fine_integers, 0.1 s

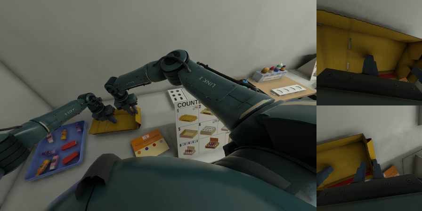R 524 -63 83, -9 -26 -96, -27 -92 28, 22. L 559 63 20, -8 -32 -94, -27 -90 33, 0. Base. Head -24 47. Camera 103 -32 571, 62 -28 -73, -41 -91 0
52376,-6257,8284,28360,-4117,-734,2210,55896,6326,2049,27757,-3952,-502,0,0,0,0,-4205,8222

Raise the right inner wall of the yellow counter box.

52315,-6444,10722,29994,-4350,-341,2209,58530,6897,6564,28289,-3943,1328,0,0,-2,0,-4179,8211
